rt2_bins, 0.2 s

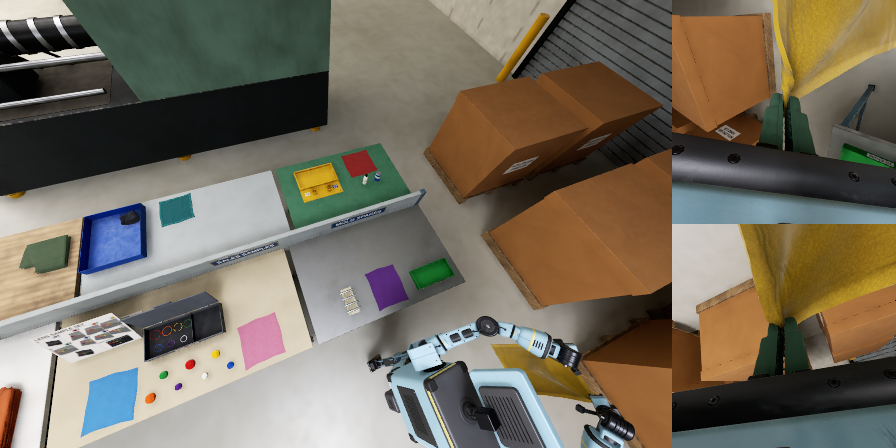R 632 -184 570, 62 1 -79, 14 98 11, 4. L 630 66 568, 61 -1 -79, -76 26 -59, 5. Base. Camera -502 527 1829, 20 40 -90, 94 -34 6

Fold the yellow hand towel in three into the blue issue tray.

0 128 128 128 128 128 128 241 128 128 128 128 128 128 241 178 128 128
